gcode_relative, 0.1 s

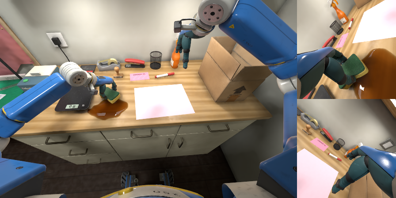R 552 -161 1103, 0 0 -100, 100 0 0, 96, tips 15 -12 123, 21 106 124, 4 106 125. L 566 186 888, 0 0 -100, -82 57 0, 42, tips 15 -14 125, 21 -71 125, 4 -72 126. Base. Head -3 50. Camera 131 -3 1349, 64 -3 -77, -5 -100 0

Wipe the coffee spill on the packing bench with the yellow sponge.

T2 G91 G1 X0.0 Y0.0 Z0.0 A0.0 B0.0 C0.0 S22.6
T2 M100 (thumb) 0.0 -3.2 -1.0
T2 M100 (index) 0.0 1.0 -1.0
T2 M100 (middle) 0.0 1.0 -1.0
